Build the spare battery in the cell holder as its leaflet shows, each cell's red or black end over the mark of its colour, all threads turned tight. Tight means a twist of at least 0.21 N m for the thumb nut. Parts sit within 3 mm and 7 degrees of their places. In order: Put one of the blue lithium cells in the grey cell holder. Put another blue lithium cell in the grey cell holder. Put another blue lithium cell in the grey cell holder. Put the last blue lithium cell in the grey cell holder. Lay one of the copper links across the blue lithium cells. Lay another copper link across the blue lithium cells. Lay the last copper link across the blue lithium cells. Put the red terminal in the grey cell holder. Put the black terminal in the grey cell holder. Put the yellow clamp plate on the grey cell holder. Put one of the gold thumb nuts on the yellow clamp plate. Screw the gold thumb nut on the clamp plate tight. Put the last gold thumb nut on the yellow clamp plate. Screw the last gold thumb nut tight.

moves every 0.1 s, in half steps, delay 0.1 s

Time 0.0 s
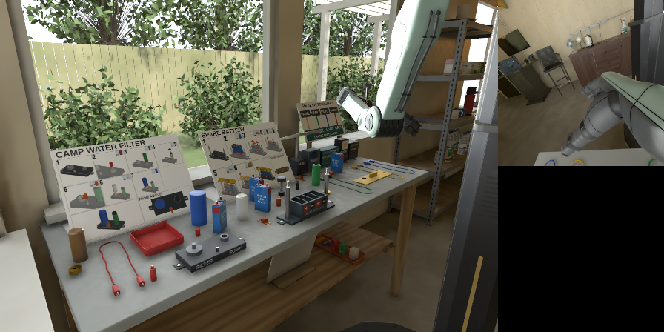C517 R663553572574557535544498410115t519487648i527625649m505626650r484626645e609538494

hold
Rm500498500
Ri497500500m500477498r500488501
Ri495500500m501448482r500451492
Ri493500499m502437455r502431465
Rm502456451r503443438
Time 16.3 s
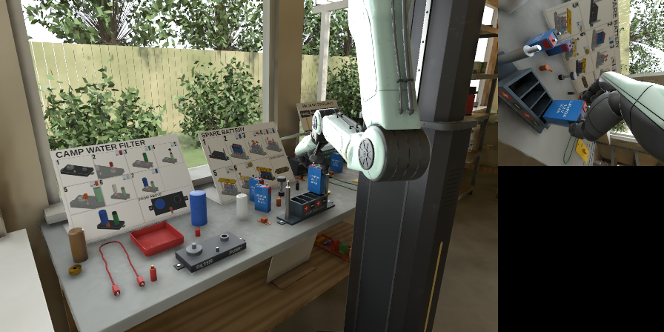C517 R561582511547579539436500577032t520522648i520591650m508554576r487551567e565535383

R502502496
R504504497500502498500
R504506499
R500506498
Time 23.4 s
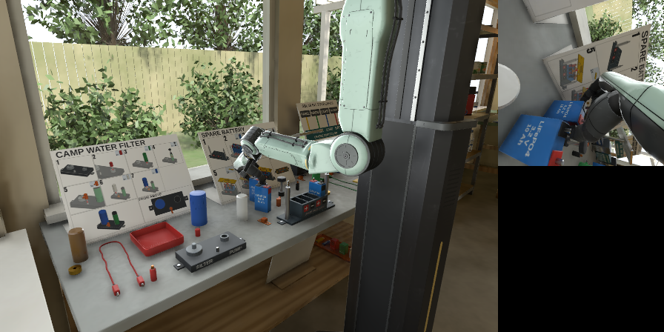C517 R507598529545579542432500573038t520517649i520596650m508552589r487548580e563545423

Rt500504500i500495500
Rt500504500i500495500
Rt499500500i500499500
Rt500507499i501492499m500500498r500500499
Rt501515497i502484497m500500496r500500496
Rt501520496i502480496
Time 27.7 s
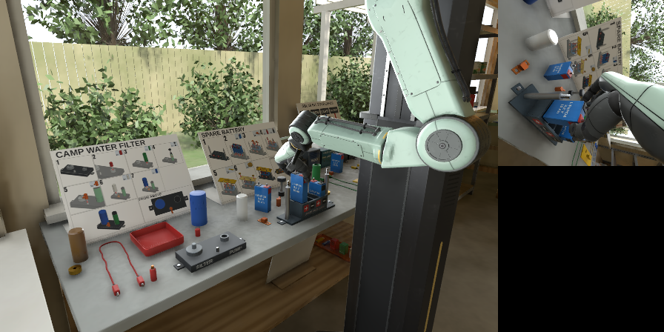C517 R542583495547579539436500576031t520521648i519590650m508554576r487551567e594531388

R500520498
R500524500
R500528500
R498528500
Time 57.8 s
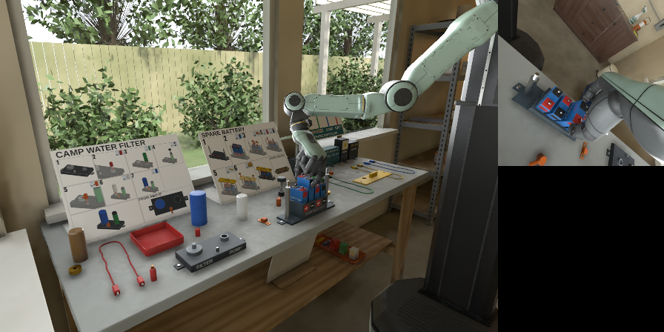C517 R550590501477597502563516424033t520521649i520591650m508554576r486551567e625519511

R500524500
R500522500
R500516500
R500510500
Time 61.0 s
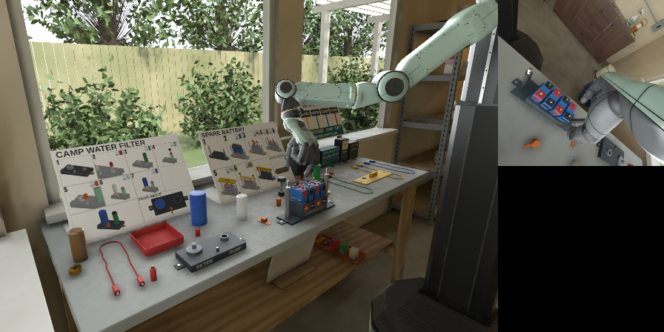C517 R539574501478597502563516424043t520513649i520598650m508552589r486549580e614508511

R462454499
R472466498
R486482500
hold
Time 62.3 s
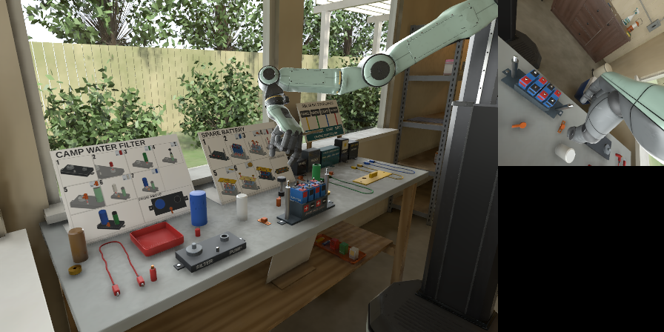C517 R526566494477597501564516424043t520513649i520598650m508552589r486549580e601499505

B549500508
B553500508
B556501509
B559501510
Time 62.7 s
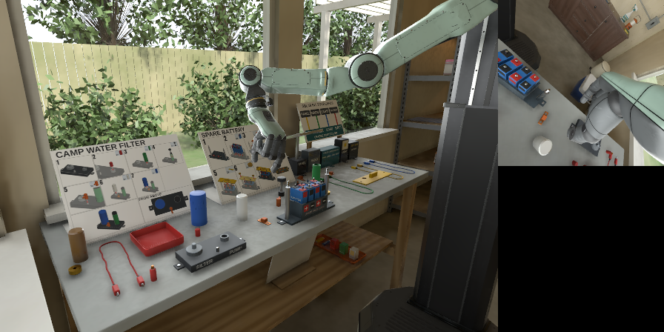C517 R510566477477597501565516426043t520513649i520598650m508552589r486549580e585499489

B561500508
B560500507
B559501510
B556501510
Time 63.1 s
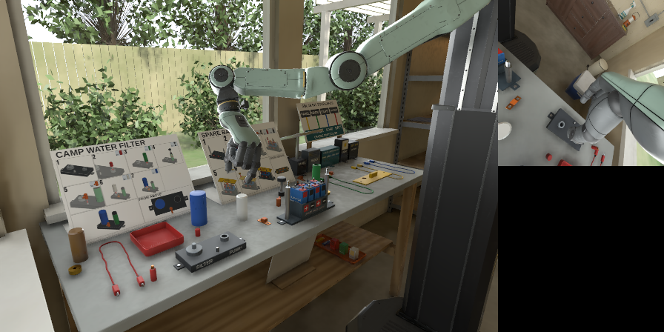C517 R491567454477597501567516427043t520513649i520598650m508552589r486549580e565499469

B552500507
B547500505
B541500507
B534500506
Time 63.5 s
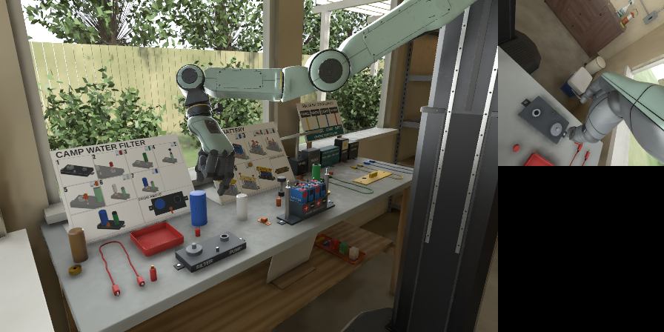C517 R474567433478597500569516429043t520513649i520598650m508552589r486549580e548499450

B527500504
B519500503
B510500502
B503500498
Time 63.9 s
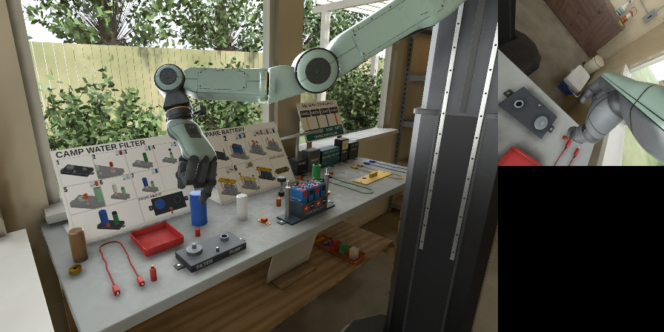C517 R465567421478597500570516430043t520513649i520598650m508552589r486549580e539499439

B500500489
B500500477
R499500504 B500500465
B500500456
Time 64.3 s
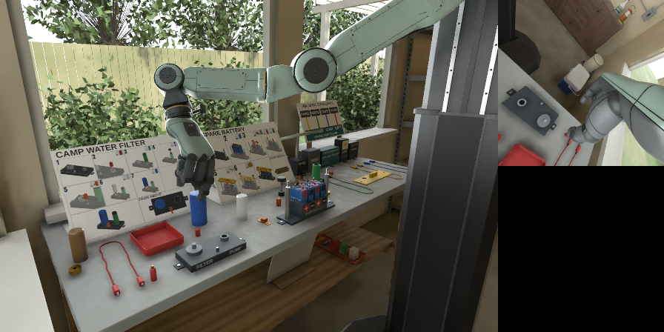C517 R465566427477597501567516428043t520513649i520598650m508552589r486549580e538499443

B500500449
B500500444
R502498502 B499500442
B499500442
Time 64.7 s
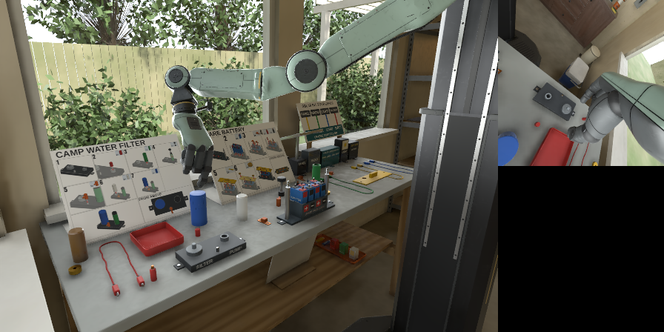C517 R462567458478597504554516417043t520513649i520598650m508552589r486549580e538499463

B500500446
B500500453
B500500462
B500500472
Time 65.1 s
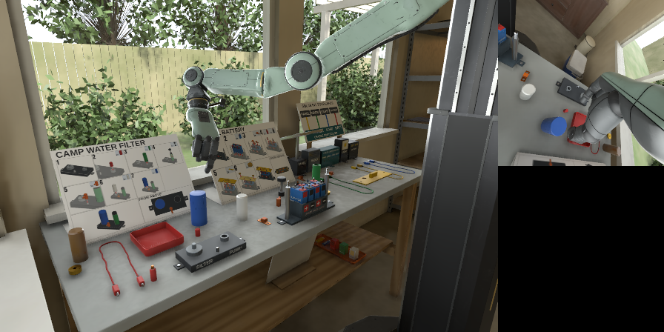C517 R465567484479597507541516410043t520513649i520598650m508552589r486549580e540499475

R501500496 B500500483
R499500494
hold
hold
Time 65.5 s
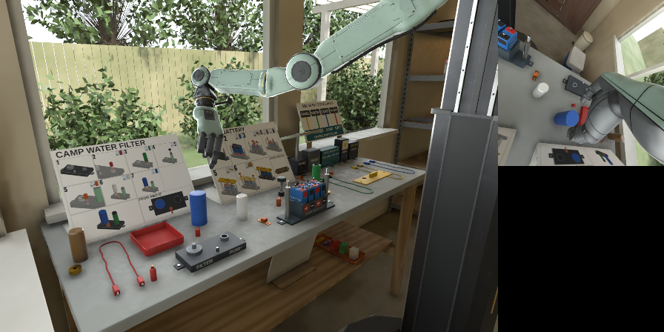C517 R467567493479597508536516408043t520513649i520598650m508552589r486549580e542499481

hold
hold
R504502497500512500500t500501500i500499500
R507504491500524498500t500505500i500495500
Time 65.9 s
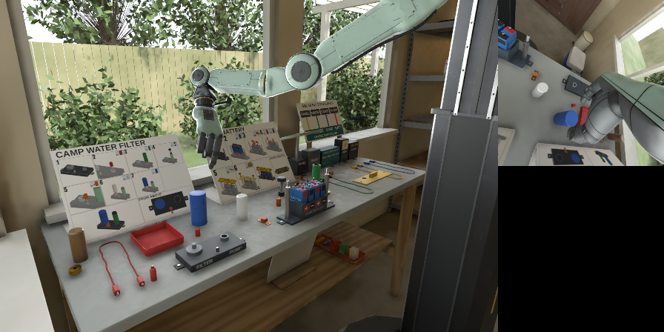C517 R467567493479597509535516408043t520513649i520598650m508552589r486549580e543501480

R510508485499536496500t500508500i500492500
R510508481499544496500t500510500i500490500
R514510482499550496500t500511500i500490500
R515510480497556496500t500509500i500495500
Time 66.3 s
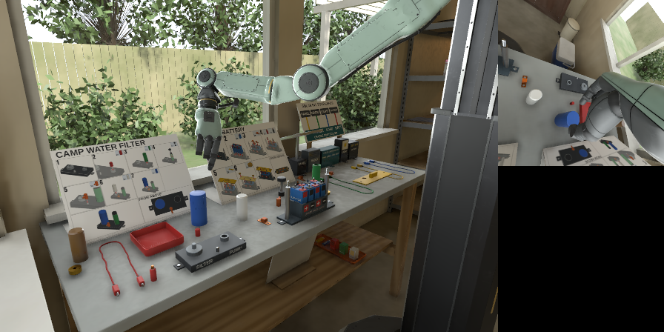C517 R469568490486598514507515401029t520523649i520588650m508552589r486549580e550511477

R515512480497558496500t500502500i500495500
R515512480497556496500t500503500
R515512480497556496500t500503499i500495499
R514512482496556498500t500501500i500499500
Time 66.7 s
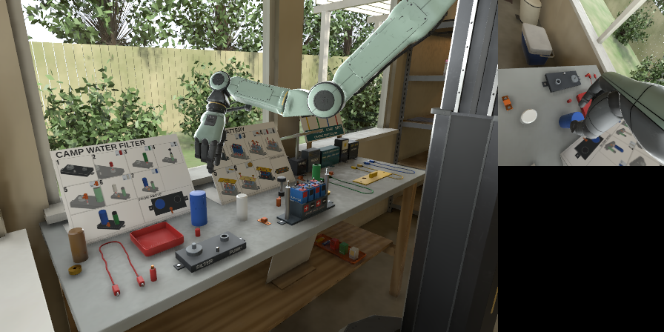C517 R473571486496599516464513408019t520529649i520583650m508552589r486549580e561522472

R514512484494556497500t500501500i500498500
R514512484494558497500t500507499i501493499m500500498r500500498
R514514484494556497500t500501500i500499500m500500501r500499500
R516514482494556499500i500503500r500500501
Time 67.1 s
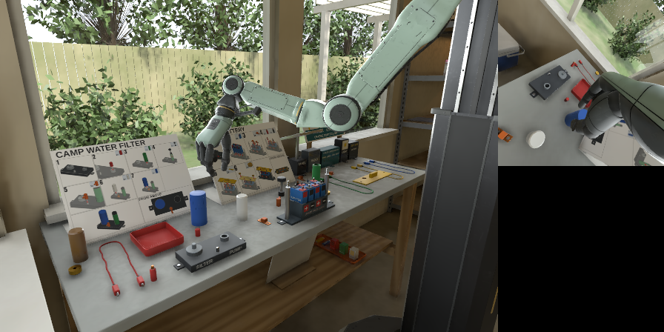C517 R477573482505599512428512432012t520534648i521578649m508552588r486549579e571530467

R516514484494556499500i499504501
R516514484492556499500t500498500
R516514486492556501500t500499500
R518514486494556501500
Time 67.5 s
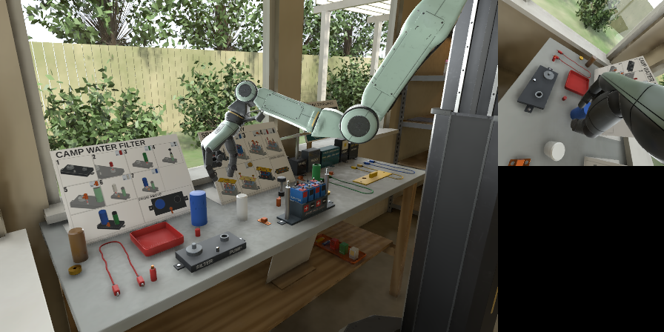C517 R480576478509599504407510464017t520531648i520582650m508552590r486549580e579535462

R518516486494556501500
R518516488492556503500
R520516488492556503500
R520516488494556503500
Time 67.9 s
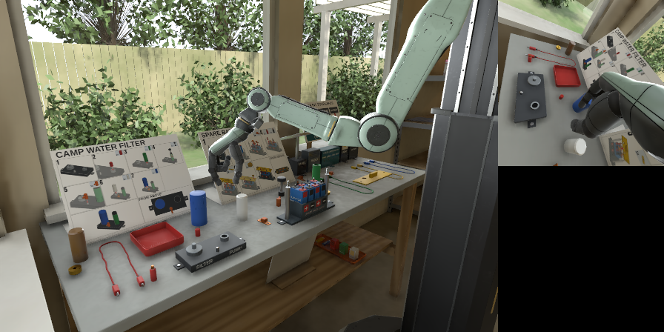C517 R484580475507599493401508511017t519530648i520582650m508552590r486549580e592541455

R520516488493558505500
R521516491493556507500
R521516491495556507500
R521518491495556507500
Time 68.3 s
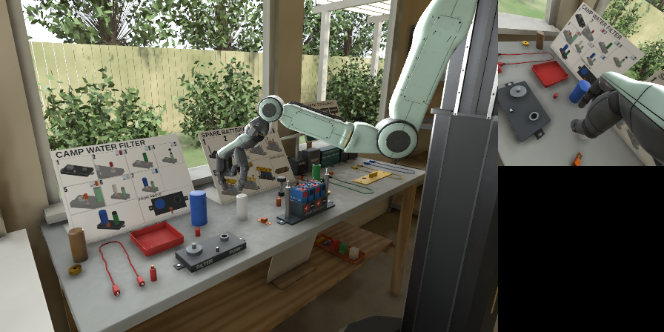C517 R489583472498599486415506552017t519530648i520582650m508552590r486549580e601543450

R523518493495556507500
R523518495495556509500
R525518495497556510500
R525518495499556510500
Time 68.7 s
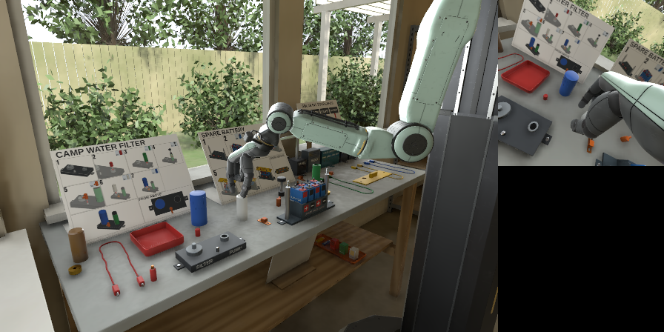C517 R493587471484598486445503584017t519530648i520582650m508552590r486549580e607544447

R525520495499556510500
R525518497499556510500
R526518501501556510500
R526520501503556510500
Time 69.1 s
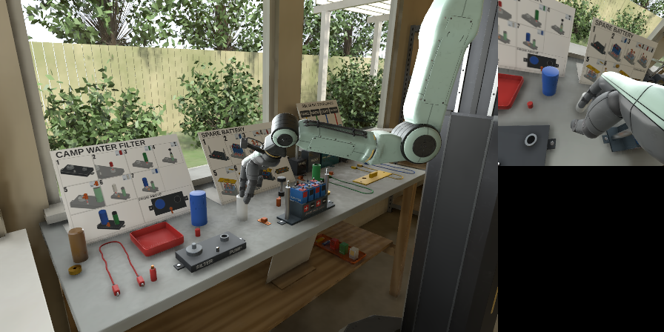C517 R498590471473596493480501598017t519530648i520582650m508552590r486549580e609544446

R528520504505556511500
R528520506505556511500
R529522508505556509500
R531522512507556509500
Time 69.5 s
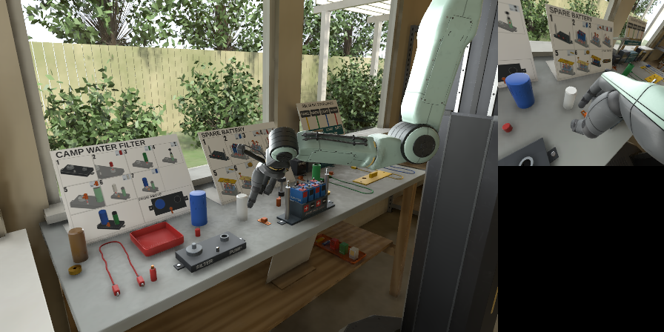C517 R504595472465593510523498597017t519530648i520582650m508552590r486549580e606544445

R530524516509556507500
R532526518509556505500
R532530520509550505500
R527534522510542503500
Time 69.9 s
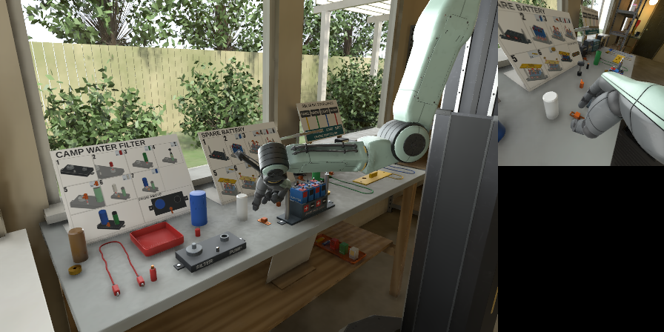C517 R511600477467589532562495578017t519530648i520582650m508552590r486549580e598543443

R518534516506528501500
R507530507502512500500
R502520502
hold
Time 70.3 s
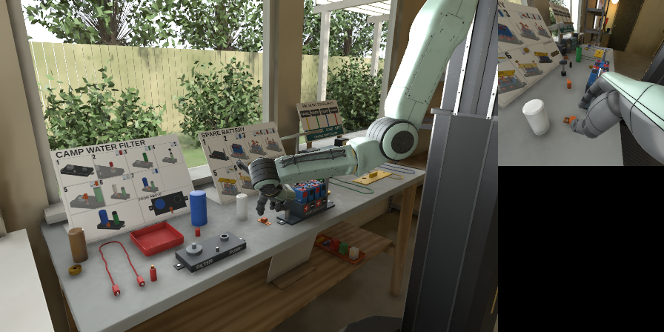C517 R515607480473586543578493563017t519530648i520582650m508552590r486549580e592541443

R502502500498500500500
hold
R500500500
hold
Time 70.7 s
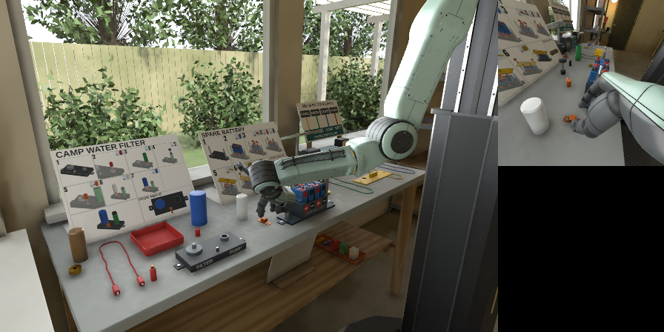C517 R516608481473586543578493562017t519530648i520582650m508552590r486549580e592541443

hold
R495508507
R490518515
R490526515
R493530511500502500500
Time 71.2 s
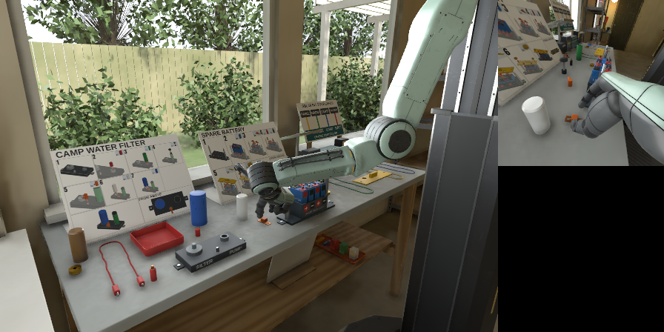C517 R514611483473586543578493562017t519530648i520582650m508552590r486549580e589540444

R497528506
R500522500
hold
hold
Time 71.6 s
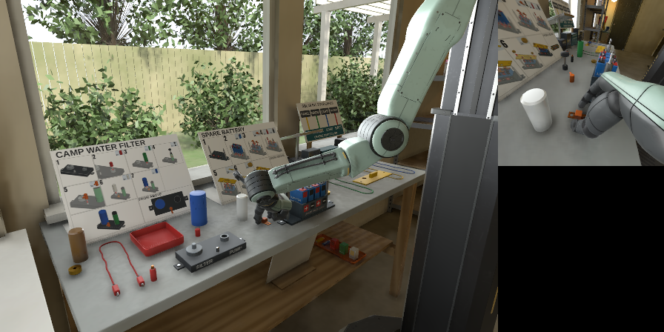C517 R513616484474586543578493562016t520532648i520582650m508552590r486549580e586539444

Rt499500501i500497500
Rt499503501i501494500
Rt499504500i501493500
R502504502500500498500t499505500i501493500
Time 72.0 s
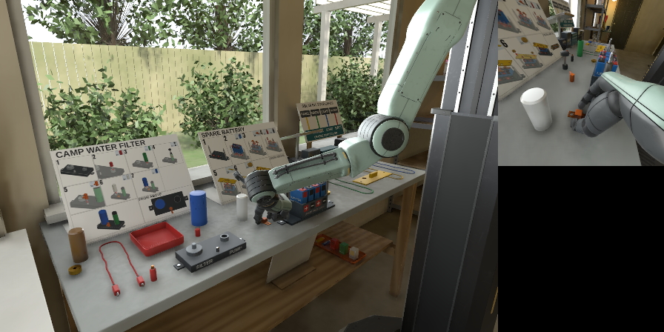C517 R513616483473586543578493562013t521532649i521578650m508552590r486549580e586539444

R502504502t499506500i501494500
Ri501494500
Rt498506500i500494500
Rt498507499i500494499
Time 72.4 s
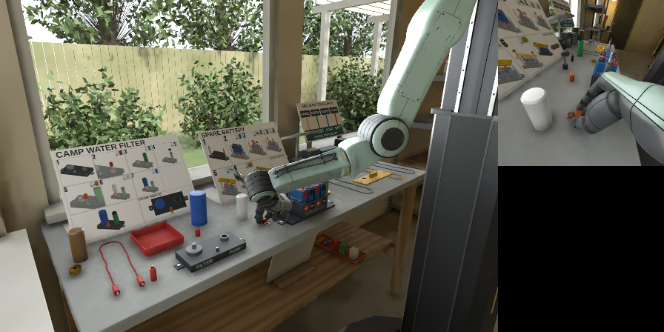C517 R513616483474586543578493562006t521537649i522571651m508552590r486549580e586539444

Rt498505498i500496498m500500499r500500499
Rt499510497i502492497m500500497r500500497
Rt499514495i502487495m500499496r500500496
Rt499515496m500500496r500500496
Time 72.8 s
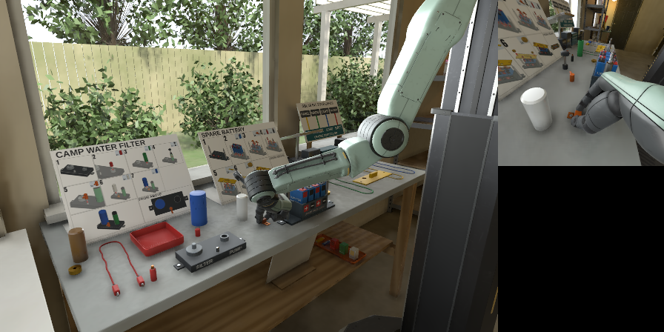C517 R513616483474586543578493562004t521538649i522569650m508552589r486549579e586539444

R502500500m500500496r500500497
R500488500i502487496m500500496r500500497
R500474500m500500496r500500497
R500466500t501510497i502491497m500500496r500501497
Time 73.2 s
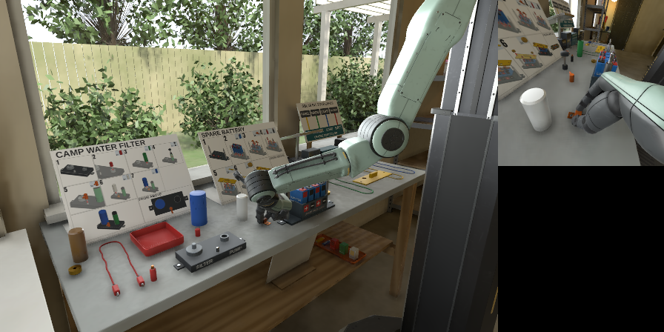C517 R514615484474587543578493562002t520539649i522569650m508552583r486549574e587539444

R500470500t501508498i502492498m500500496r500501497
R500482502t501506498i501494498m500501497r500501497
R500494502r500501498
hold
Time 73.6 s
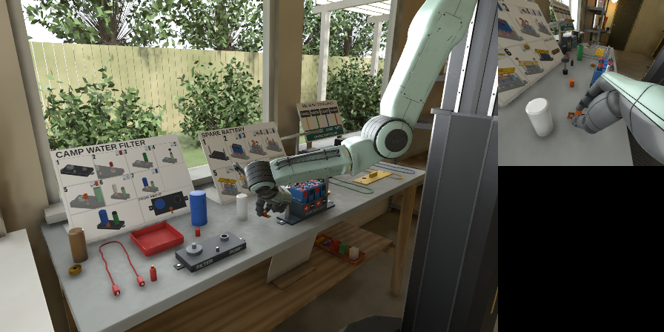C517 R514609484474587543578493562003t520538649i522569650m508553578r486550570e589540444

hold
Rm500500501r500500501
hold
hold
R493484493498490502500
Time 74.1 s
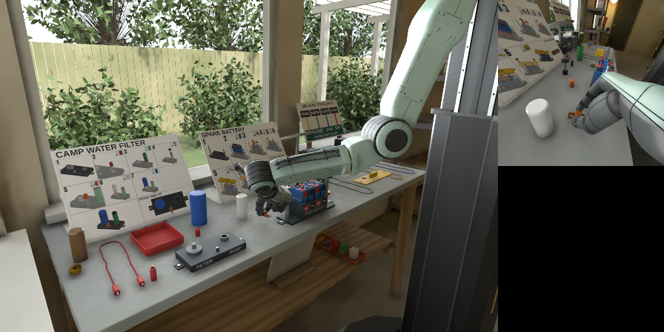C517 R514609484474586543578493562004t520538649i522569650m508553579r486551570e589540444

R483466488496478501500
R477456487496466503500
R477452491494456503500t501508498i501493498
R482448498494450503500t501509498i501492498m500500499r500500499
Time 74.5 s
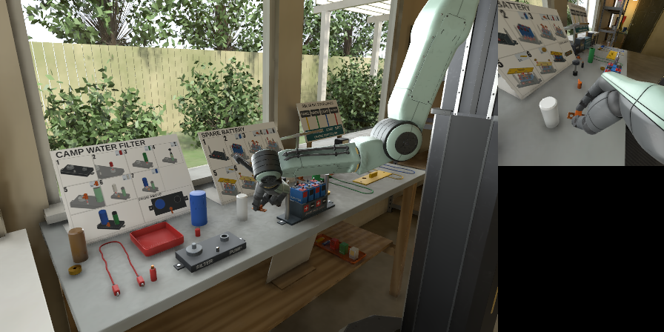C517 R509602481465587534564496576004t520538649i522569650m508553579r486551570e595542444

R487448504494446503500t501510498i501491497m500501498r500501498
R494450513496446503500t502511497i502489496
R503452521496446503500t502512497i502488496
R515456526496446501500t502514496i502487496m500500499r500500499
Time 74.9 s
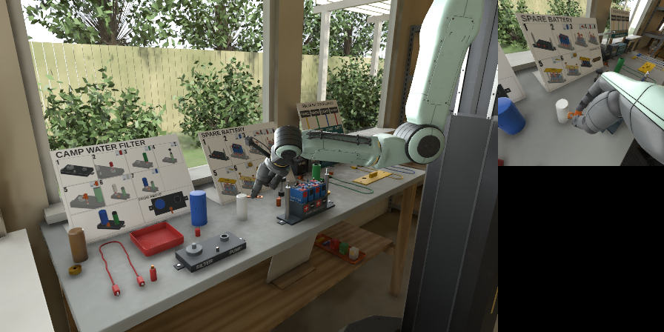C517 R506590482455588512528502596004t521539649i522569650m508554577r486551568e611545446

R522460531498450502500
R532466534498456504500
R540472535499460504500
R544476534499464504500
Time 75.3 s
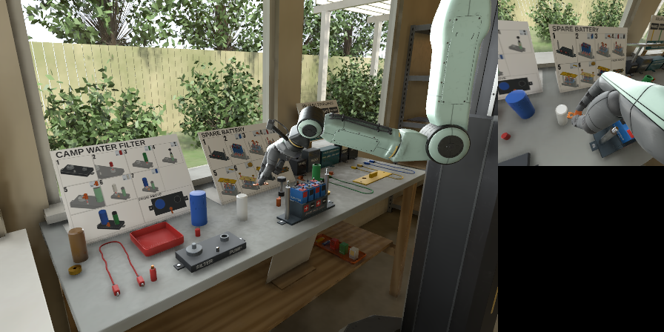C517 R512582488453588492491505599003t521539649i522569650m508554576r486551567e627545445

R546482534500470502500
R550490533502474502500
R553494531502476502500
R556496531502478502500
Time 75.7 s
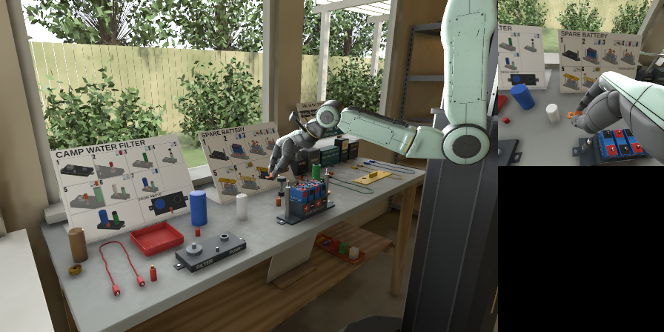C517 R523578494455587481468505595003t521539649i522569650m508554576r486551567e636543438

R561502530504482502500
R561506528503486504500
R561514524501488504500
R560524522502490502500
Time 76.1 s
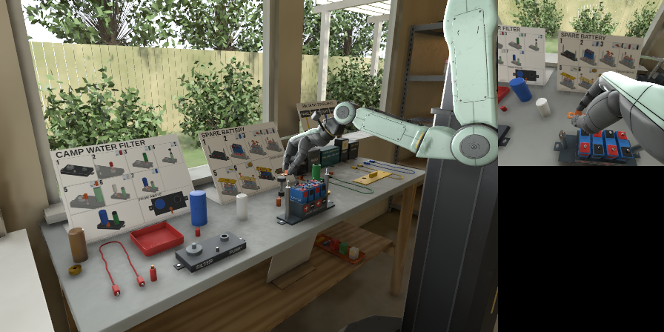C517 R536578501455586476455502589003t521539649i522569650m508554576r486551567e638542429

R547530514502492502500
R521530507
R506524501
R500512500
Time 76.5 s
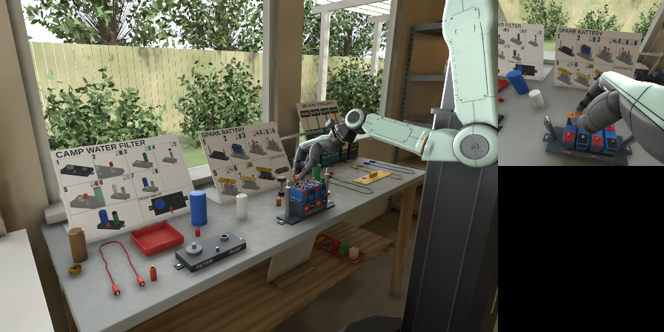C517 R544585503455585474451501587003t521539649i522569650m508554576r486551567e636541422

R500504500t501510498i502491497m500500499
Rt501506498i501494498m499500500
R500500500500500498500m500500501r500500501
R500500500m500500502r500500502
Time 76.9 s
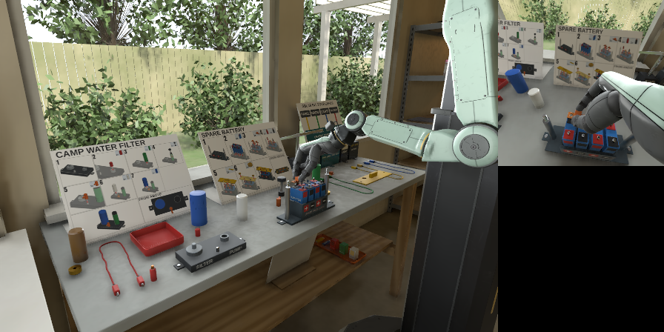C517 R544586503455586474451501587004t521538649i522569650m508554576r486551567e636541422

hold
hold
R502504498504500501500
R502506498508498499500
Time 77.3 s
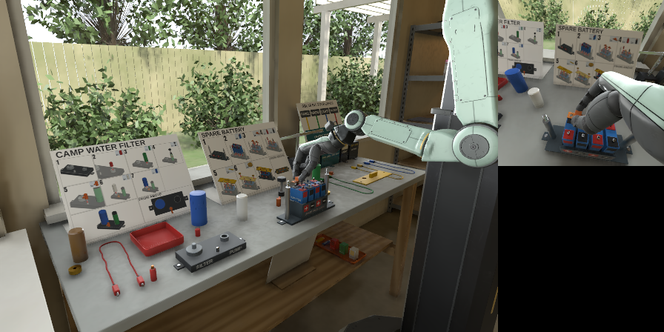C517 R544586503456586475451500587004t521538649i522569650m508554578r486551569e637541422

R502506498506498499500
R500504500
R500504500
R500506500
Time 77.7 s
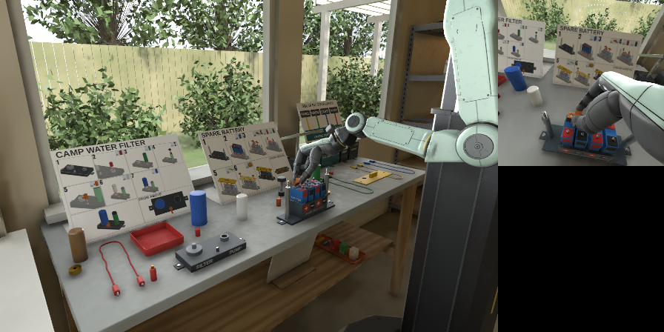C517 R544587503456587477450498587004t521538649i522569650m508554578r486551569e637540421

R500508500
R500508500
R500506500
R500506500
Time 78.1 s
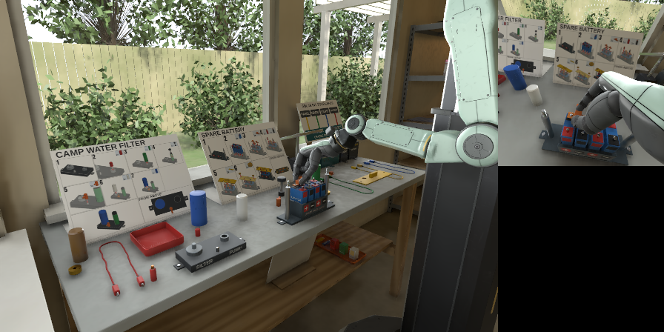C517 R544589503456587477450498587004t521538649i522569650m508554578r486551569e637540421

R500506500
R500504500
hold
hold
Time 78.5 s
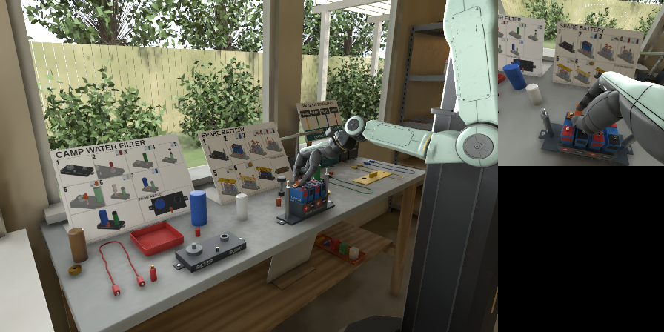C517 R544590503456587477450498587004t521538649i522569650m508554578r486551569e637540421

Rt500504499i500497499
Rt499500500i500499500
Rt500499500i500501500
R500500500
Rt500499500i500501500
